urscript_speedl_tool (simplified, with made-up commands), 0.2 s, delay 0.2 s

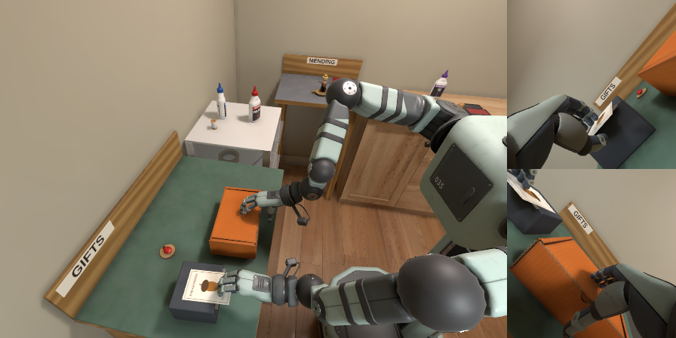R 17 646 501, -34 94 3, -93 -34 11, 81, tips 13 -7 104, 18 87 105, 3 88 105, -11 86 102. L -56 635 272, -70 71 7, 70 71 -7, 24, tips 13 -20 104, 18 -57 105, 4 -58 105, -10 -58 102. Base. Camera 714, 1 67 75, 100 -1 0

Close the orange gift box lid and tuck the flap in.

right: speedl(in_tool([-0.008, 0.038, -0.122, 0.02, 0.01, -0.05]), a=5)
right: rq_move(8)
right: set_thumb([0.000, 0.000, 0.000])
right: set_index([0.000, 0.000, 0.000])
right: set_middle([0.000, 0.000, 0.000])
right: set_ring([0.000, 0.000, 0.000])
left: speedl(in_tool([0.000, 0.000, 0.000, 0.00, 0.00, 0.00]), a=5)
left: rq_move(201)
left: set_thumb([0.000, -0.015, 0.000])
left: set_index([0.000, 0.008, 0.000])
left: set_middle([0.000, 0.015, 0.000])
left: set_ring([0.000, 0.019, 0.000])
set_base([0.000, 0.000, 0.00])
